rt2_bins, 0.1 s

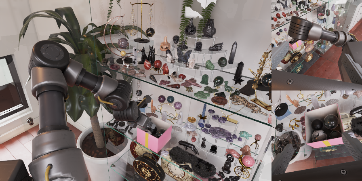R 521 -484 1066, 59 -39 -71, -66 -74 -14, 100. L 314 47 1518, -4 -90 -43, -96 14 -22, 110. Camera -170 -380 1620, 86 -9 -50, -10 -99 -1

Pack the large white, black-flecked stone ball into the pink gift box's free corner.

0 128 128 128 128 128 128 23 128 128 128 128 128 128 0
